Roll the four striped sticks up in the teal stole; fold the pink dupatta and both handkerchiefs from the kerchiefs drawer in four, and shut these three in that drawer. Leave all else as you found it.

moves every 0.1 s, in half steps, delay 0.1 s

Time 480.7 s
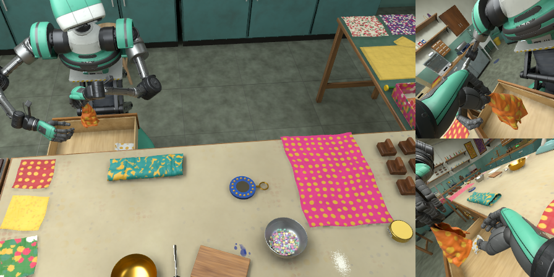C549 R346827554574543551557500418028t515525624i521568625m504568625r487569621l472571609e243808614 L361803571477596513585526454000t514462625i522451625m504452626r487453622l472451609e435807604

R536500521500510500500
R537500518500510500500
R535502519500508500500
R536504521500508500500
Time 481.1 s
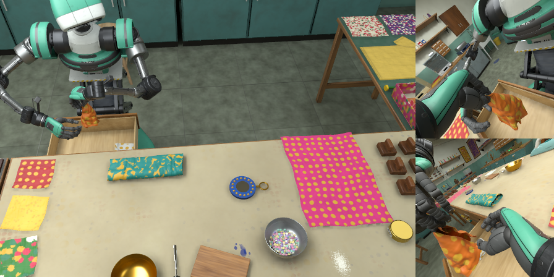C549 R354827558578542545550500413028t515525624i521568625m504568625r487569621l472571609e243808615 L361803571477596513585526454000t514462625i522451625m504452626r487453622l472451609e435807604

R536506521500508500500
R535506519500506500500e504494489
R531506517500504500500
R524506512
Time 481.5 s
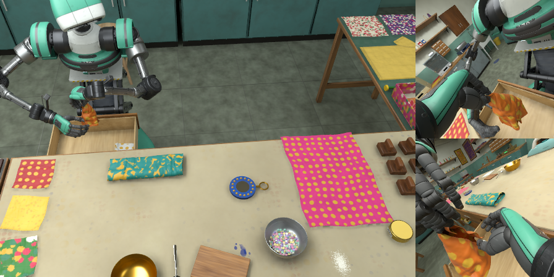C549 R362828562581542541545500411028t515525624i521568625m504568625r487569621l472571609e244808613 L361803571477596513585526454000t514462625i522451625m504452626r487453622l472451609e435807604

R516504510
R507502505
hold
hold
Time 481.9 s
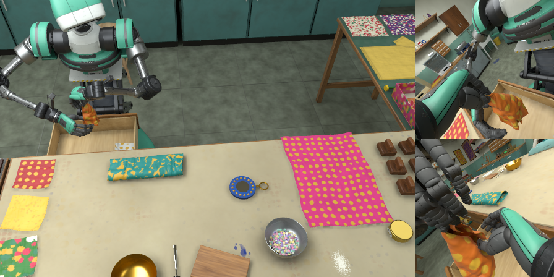C549 R366829564581542540545500410028t515525624i521568625m504568625r487569621l472571609e245808611 L361803571477596513585526454000t514462625i522451625m504452626r487453622l472451609e435807604

hold
hold
hold
hold
